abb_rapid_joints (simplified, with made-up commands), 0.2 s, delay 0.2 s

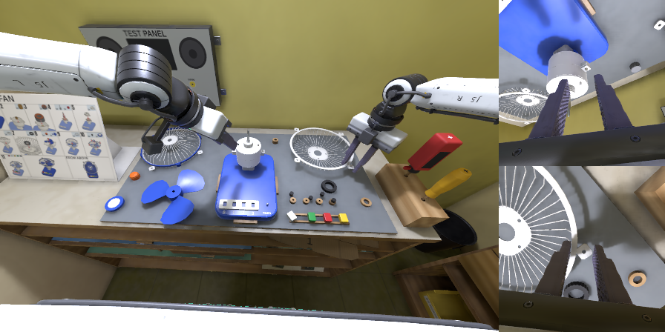R joints 106 45 -123 78 -74 72 80, 541 -332 58, 0 0 -100, -79 -61 -1, 33. L joints 118 40 -113 119 -100 54 -124, 501 83 180, 48 -27 -84, 48 88 -1, 37. Torso joints 355. Camera 147 3 490, 65 3 -76, 4 -100 0
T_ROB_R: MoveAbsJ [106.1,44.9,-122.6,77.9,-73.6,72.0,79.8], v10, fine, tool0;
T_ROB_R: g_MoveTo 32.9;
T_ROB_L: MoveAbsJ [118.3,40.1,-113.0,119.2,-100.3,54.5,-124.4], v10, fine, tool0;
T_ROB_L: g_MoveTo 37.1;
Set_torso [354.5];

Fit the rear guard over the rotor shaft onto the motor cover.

T_ROB_R: MoveAbsJ [111.5,45.2,-120.7,79.0,-72.1,78.3,80.2], v300, fine, tool0;
T_ROB_R: g_MoveTo 0.8;
T_ROB_L: MoveAbsJ [121.0,41.7,-114.7,121.9,-97.6,62.9,-112.7], v150, fine, tool0;
Set_torso [353.3];
